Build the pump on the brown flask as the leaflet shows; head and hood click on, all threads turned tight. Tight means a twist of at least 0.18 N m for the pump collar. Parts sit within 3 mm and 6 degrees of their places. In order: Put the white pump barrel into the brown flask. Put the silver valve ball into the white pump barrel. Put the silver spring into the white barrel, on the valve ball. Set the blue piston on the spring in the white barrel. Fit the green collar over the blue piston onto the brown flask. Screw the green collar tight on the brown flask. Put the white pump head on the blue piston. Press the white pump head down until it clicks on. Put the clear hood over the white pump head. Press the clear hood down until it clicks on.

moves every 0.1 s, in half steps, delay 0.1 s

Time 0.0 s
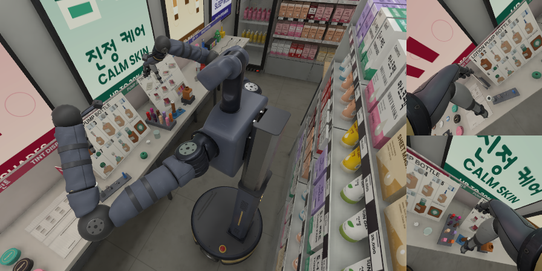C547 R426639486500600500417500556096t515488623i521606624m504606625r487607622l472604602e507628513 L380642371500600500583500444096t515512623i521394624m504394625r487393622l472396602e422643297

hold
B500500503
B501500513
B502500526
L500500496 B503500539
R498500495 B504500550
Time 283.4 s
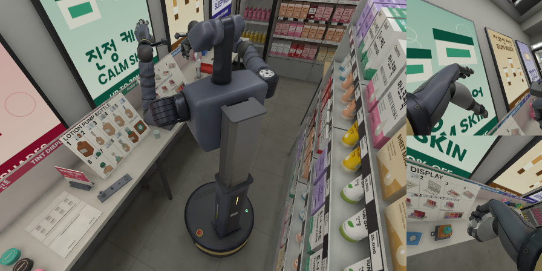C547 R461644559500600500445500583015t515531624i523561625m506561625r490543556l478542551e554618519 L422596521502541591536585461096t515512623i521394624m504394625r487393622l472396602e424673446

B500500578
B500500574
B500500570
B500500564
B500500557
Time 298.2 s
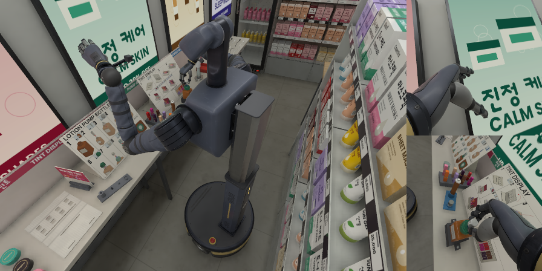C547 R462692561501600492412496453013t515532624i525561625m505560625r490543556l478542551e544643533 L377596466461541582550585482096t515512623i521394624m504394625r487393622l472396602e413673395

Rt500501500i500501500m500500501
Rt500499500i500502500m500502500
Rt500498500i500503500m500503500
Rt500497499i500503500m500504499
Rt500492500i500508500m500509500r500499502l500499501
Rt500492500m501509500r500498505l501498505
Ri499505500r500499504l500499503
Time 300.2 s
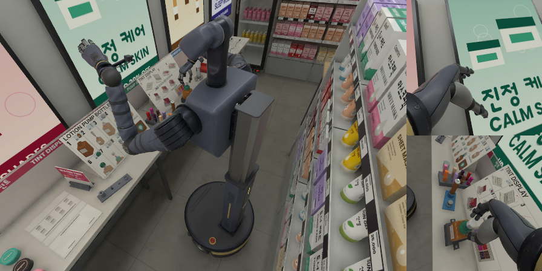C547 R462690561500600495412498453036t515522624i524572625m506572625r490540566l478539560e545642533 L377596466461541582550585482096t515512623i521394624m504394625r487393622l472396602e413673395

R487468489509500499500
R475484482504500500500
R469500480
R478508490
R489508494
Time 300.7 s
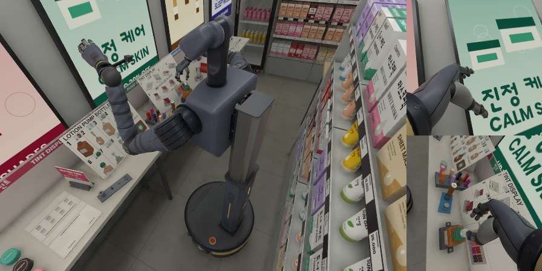C547 R457685558500600500412500452036t515522624i524572625m506572625r490540566l478539560e545639534 L377596465461541582550585482096t515512623i521394624m504394625r487393622l472396602e414673395

hold
hold
hold
hold
hold
R502504501
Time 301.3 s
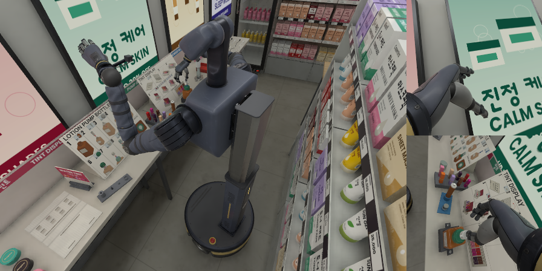C547 R456686558500600500412500452036t515522624i524572625m506572625r490540566l478539560e544640534 L377596465461541582550585482096t515512623i521394624m504394625r487393622l472396602e414673395

R502506501
R502506501
R502508501
R502510501
R503514499t500499501
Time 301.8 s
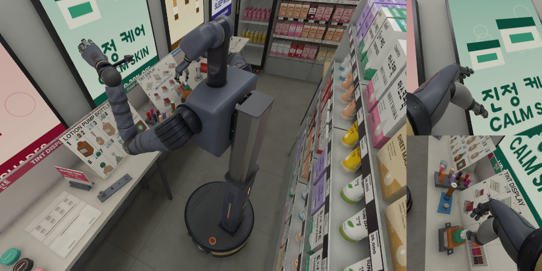C547 R456686558500600500412500452035t515522624i524572625m506572625r490540566l478539560e544640534 L378596465461541583550585482096t515512623i521394624m504394625r487393622l472396602e414673395

R502518501
R504522501t500498501
hold
hold
Rt502499501
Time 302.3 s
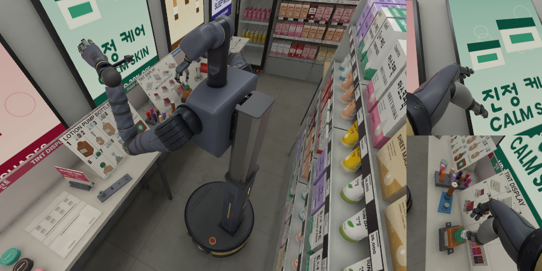C547 R457686558500600501412501453036t514521624i524572625m506572625r490540566l478539560e545640534 L378596465461540583550585482096t515512623i521394624m504394625r487393622l472396602e414673395

hold
hold
R499520502
R497522501t503499500
R497524501
R499528502
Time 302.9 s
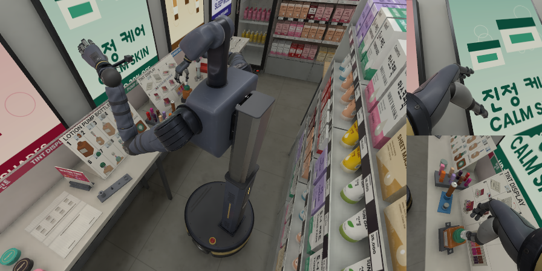C547 R456686558500600501412501453037t514520624i524572625m506572625r490540566l478539560e544640534 L378596465461540583550585482096t515512623i521394624m504394625r487393622l472396602e414673395

R499532502t503501501
R502534501
R502536501
Rt503503501
hold
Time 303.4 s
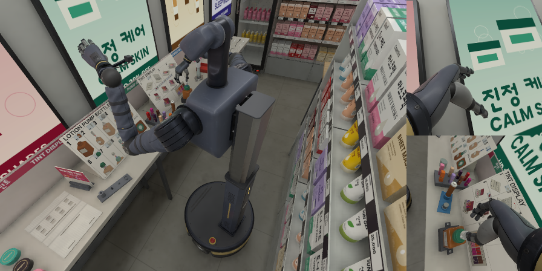C547 R456687558500600502412501453039t514519625i524572625m506572625r490540566l478539560e544640534 L378596464461540583550585482096t515512623i521394624m504394625r487393622l472396602e414673395

hold
Rt503504500
hold
Rt503505500
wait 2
Rt504505500
R500536500
R498538499
R498540499t503504500
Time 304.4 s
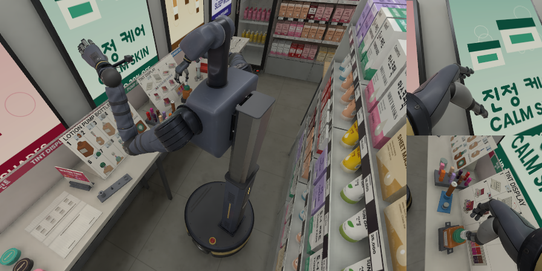C547 R456687558501600502412502453036t515522624i524572625m506572625r490540566l478539560e544640534 L378596464461540583550585482096t515512623i521394624m504394625r487393622l472396602e414673395

R499536502
R502540501t502502500
Rt502501501
Rt502500501
hold
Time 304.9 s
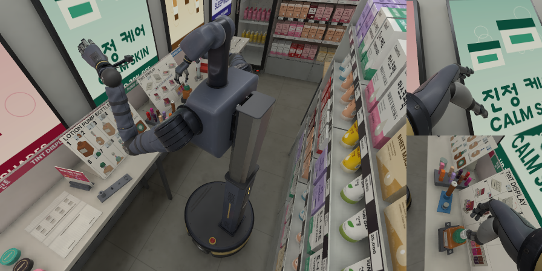C547 R456688558500600502412501453034t516524624i524572625m506572625r490540566l478539560e543641534 L378595464461540583550585482096t515512623i521394624m504394625r487393622l472396602e414673395

Rt502500501
Rt501499501
hold
hold
R501534503t501498501
R501528503t501498502
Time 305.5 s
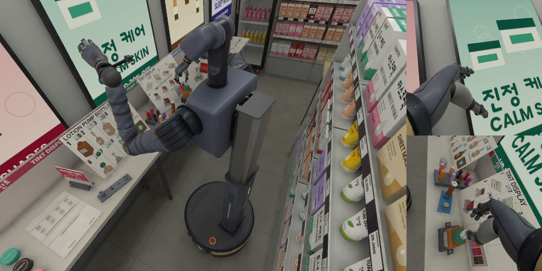C547 R456688557501600502412502453035t516523624i524572625m506572625r490540566l478539560e543641534 L378596464461540583550585482096t515512623i521394624m504394625r487393622l472396602e414673395

R501520503
R503514503
R503510503
R503504503
R503496503
